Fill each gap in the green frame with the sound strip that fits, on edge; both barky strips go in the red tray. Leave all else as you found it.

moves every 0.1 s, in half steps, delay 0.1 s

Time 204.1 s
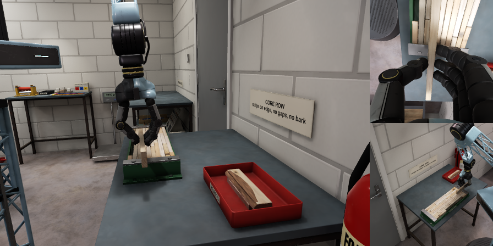C513 R463549428505600503597494522010t500482675i530516678m500516678r470515678e432381481

R451500613504504501500e440480559
R451500613
R452500609501502502500
R457506596501504502500
R465514580
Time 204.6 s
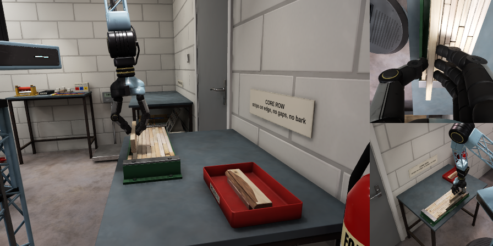C513 R450549458505600504598494519010t500482675i530516678m500516678r470515678e417375496

R478520552502502500500e483514535
R487522528e495522530
R496516509e503516513
R500506502502500500500
hold
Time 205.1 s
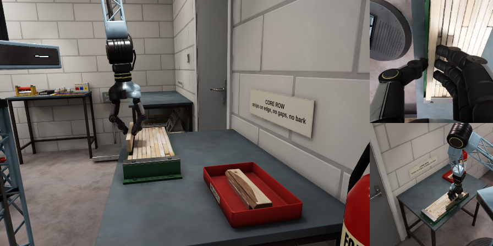C513 R444554471504600504598495518010t500482675i530516678m500516678r470515678e412378503

hold
R500506500
R502510500501498502500
R502512500
R502512499
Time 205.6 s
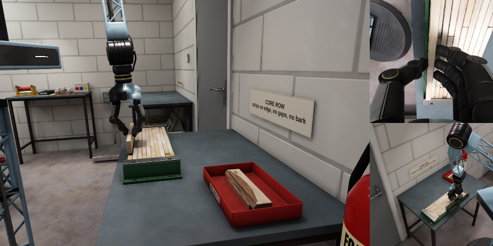C513 R445555471503600505598496518010t500482675i530516678m500516678r470515678e414380503

R501510496
R501508494498500500500
R501510496496500499500
R498512501494500499500
R497518503
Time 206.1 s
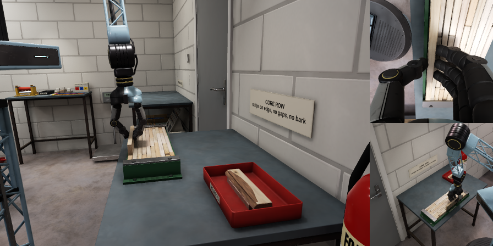C513 R445558471503600504598496518010t500482675i530516678m500516678r470515678e415382504

R500524502496500499500
R500526500
R500520502
hold
R500502500
